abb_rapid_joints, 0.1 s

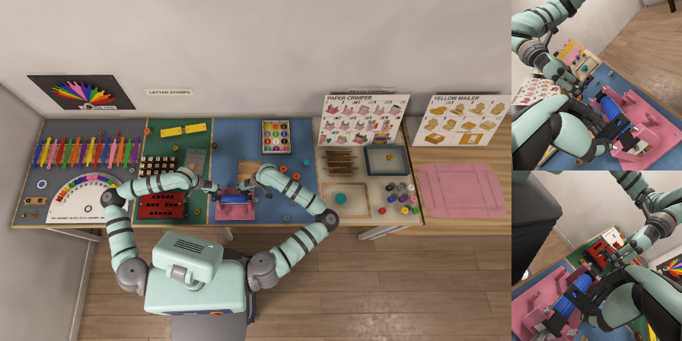R joints 67 75 -47 116 136 -79 -16, 423 -174 192, -1 0 -100, 0 100 0, 13, tips 13 26 105, 21 51 105, 6 52 105. L joints 88 45 -65 109 114 -69 11, 424 -27 192, 1 1 -100, -3 100 1, 13, tips 13 -26 105, 20 -51 106, 5 -51 105. Torso joints 220. Base. Camera 42 -201 1420, 37 -2 -93, -4 -100 0
T_ROB_R: MoveAbsJ [66.8,75.4,-47.4,116.1,136.0,-78.6,-15.8], vmax, fine, tool0;
T_ROB_R: g_MoveTo 12.6;
T_ROB_R: Set_thumb [12.8,25.8,104.5];
T_ROB_R: Set_index [20.6,50.5,105.5];
T_ROB_R: Set_middle [5.5,51.5,104.8];
T_ROB_L: MoveAbsJ [88.4,45.4,-64.8,109.0,113.7,-69.4,11.2], vmax, fine, tool0;
T_ROB_L: g_MoveTo 12.6;
T_ROB_L: Set_thumb [12.8,-26.2,104.6];
T_ROB_L: Set_index [20.5,-51.3,105.9];
T_ROB_L: Set_middle [5.1,-51.4,104.9];
Set_torso [220.0];
Set_base [0.0,0.0,0.0];

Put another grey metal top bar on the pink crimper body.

T_ROB_R: MoveAbsJ [67.4,75.2,-47.7,116.1,135.8,-79.0,-15.1], vmax, fine, tool0;
T_ROB_R: g_MoveTo 0.0;
T_ROB_R: Set_thumb [16.0,46.0,97.4];
T_ROB_R: Set_index [18.3,38.8,100.7];
T_ROB_R: Set_middle [5.2,43.0,101.0];
T_ROB_L: MoveAbsJ [88.3,45.6,-64.7,109.1,113.8,-69.4,11.2], vmax, fine, tool0;
T_ROB_L: g_MoveTo 0.3;
T_ROB_L: Set_thumb [14.6,-47.1,97.2];
T_ROB_L: Set_index [18.5,-41.0,102.5];
T_ROB_L: Set_middle [4.8,-41.5,100.1];
Set_base [0.2,0.0,-2.0];
